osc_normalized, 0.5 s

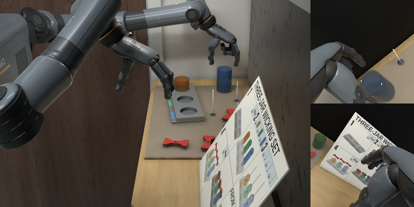R 480 -74 284, 0 0 -100, 100 0 0, 96, tips 17 -13 122, 29 106 123, 6 107 125, -18 107 121. L 668 522 123, 0 0 -100, -100 0 0, 46, tips 17 -3 124, 27 -89 125, 6 -44 74, -13 -40 66. Base. Camera 664 -1103 753, -14 89 -44, 99 13 -4

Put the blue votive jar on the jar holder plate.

[0.000, 0.000, 0.000, 0.000, 0.000, 0.000, -1.00, 0.000, 0.000, 0.000, 0.000, 0.000, 0.000, 0.000, 0.000, 0.000, 0.000, 0.000, 0.000, 0.008, 0.005, -0.041, 0.000, 0.000, 0.000, 0.09, 0.000, -0.011, 0.000, 0.000, 0.020, 0.000, 0.000, 0.000, 0.000, 0.000, 0.000, 0.000, 0.000, 0.000, 0.000]
